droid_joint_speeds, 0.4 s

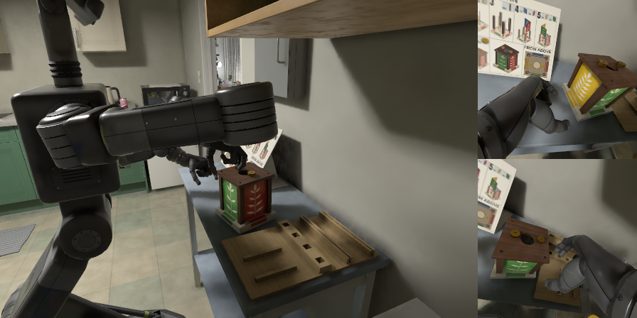R joints 102 36 -99 142 52 -98 120, 365 -101 238, 15 8 -99, 96 -24 13, 60, tips 15 9 125, 24 84 125, 6 84 125, -10 40 66, -22 39 59. L joints -9 38 -12 131 38 -47 60, 371 132 104, 13 -75 -65, -99 -17 0, 41, tips 15 -8 124, 15 -85 126, 6 -44 74, -10 -40 66, -22 -39 59. Torso joints 331. Base. Camera 94 -794 540, 38 86 -35, 91 -42 -2

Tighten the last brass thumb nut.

done
